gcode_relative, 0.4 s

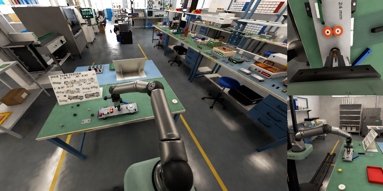R 619 237 849, 0 0 -100, 100 0 0, 14. Base. Camera 13 132 1566, 70 -16 -70, -22 -98 0

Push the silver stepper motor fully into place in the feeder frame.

G91 G1 X-0.2 Y-0.5 Z0.7 A0.0 B0.0 C0.0 S28.5
